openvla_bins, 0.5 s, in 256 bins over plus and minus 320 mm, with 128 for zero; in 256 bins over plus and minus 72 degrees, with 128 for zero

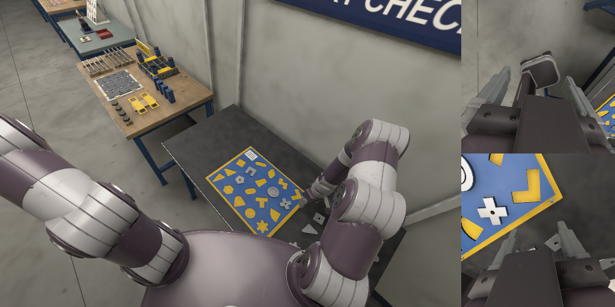R 359 224 840, -1 59 81, 95 -24 19, 68. L -427 237 670, 0 60 80, 65 -61 46, 94. Base. Camera 874, 0 -60 -80

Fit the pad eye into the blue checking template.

184 151 115 127 116 112 185 128 128 128 128 128 128 255 128 128 128
